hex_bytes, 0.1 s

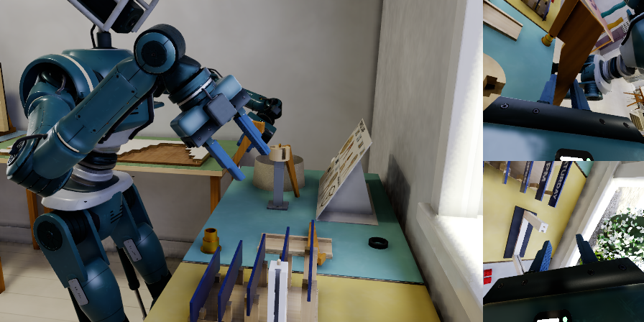R 13 178 647, 61 79 8, 67 -57 48, 48. L 14 335 1407, -49 47 -73, -83 -51 23, 27. Base. Camera 553, 0 27 96, 100 -1 0

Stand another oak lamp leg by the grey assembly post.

80080080080080080091179C76C7B586C8D083DFF0800800800
